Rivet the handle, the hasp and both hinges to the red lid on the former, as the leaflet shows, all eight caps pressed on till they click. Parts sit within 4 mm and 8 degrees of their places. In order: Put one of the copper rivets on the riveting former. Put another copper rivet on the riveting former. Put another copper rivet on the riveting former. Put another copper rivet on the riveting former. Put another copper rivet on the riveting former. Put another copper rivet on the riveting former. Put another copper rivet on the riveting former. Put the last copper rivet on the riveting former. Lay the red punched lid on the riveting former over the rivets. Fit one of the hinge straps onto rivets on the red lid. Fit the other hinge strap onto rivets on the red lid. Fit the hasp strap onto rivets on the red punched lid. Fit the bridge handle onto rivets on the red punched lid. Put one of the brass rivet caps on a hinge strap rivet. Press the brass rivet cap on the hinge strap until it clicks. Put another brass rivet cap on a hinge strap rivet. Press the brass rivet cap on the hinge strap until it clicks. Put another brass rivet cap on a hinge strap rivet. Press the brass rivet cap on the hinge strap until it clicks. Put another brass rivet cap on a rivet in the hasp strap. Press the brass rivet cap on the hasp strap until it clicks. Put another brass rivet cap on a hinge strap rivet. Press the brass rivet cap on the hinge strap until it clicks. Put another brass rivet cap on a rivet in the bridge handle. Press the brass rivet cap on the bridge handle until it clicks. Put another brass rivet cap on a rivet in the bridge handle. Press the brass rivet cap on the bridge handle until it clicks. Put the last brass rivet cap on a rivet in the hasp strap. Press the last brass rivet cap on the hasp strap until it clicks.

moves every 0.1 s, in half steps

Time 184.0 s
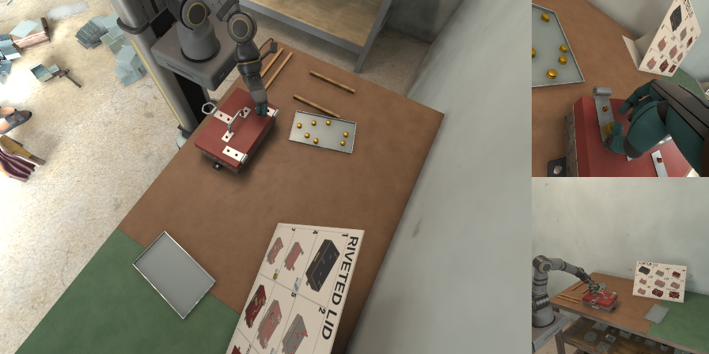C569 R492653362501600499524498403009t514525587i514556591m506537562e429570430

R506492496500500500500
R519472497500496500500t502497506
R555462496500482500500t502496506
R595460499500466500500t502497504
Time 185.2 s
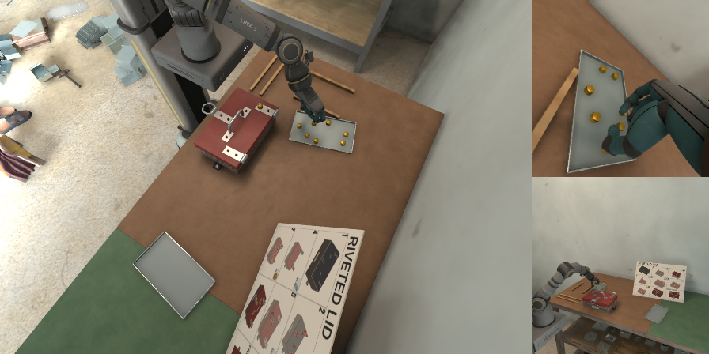C569 R531664362501600499566499425013t515522591i514557591m506537562e441585402

R534558501
hold
R504514500
hold
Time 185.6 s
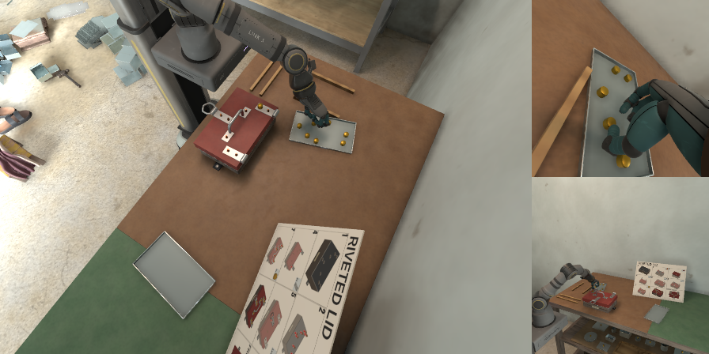C569 R534670362501600499569499428013t515522591i514557591m506537562e446589398

hold
hold
R501508498498500499500
R501516498
R500522500
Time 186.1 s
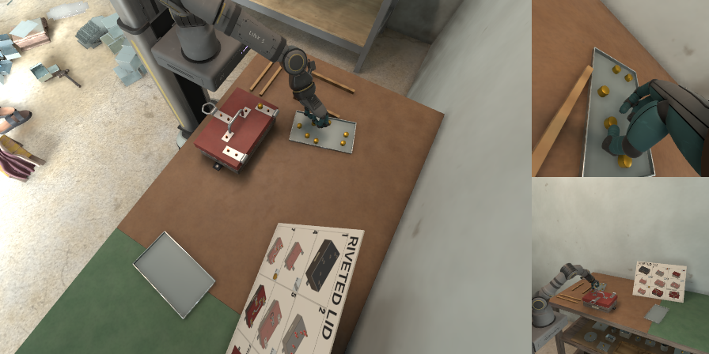C569 R534671362501600499569498428013t515522591i514557591m506537562e446589398

R500524500t500503500i500497500
R500518500t500505500i500495500
R500514500
Ri500497500
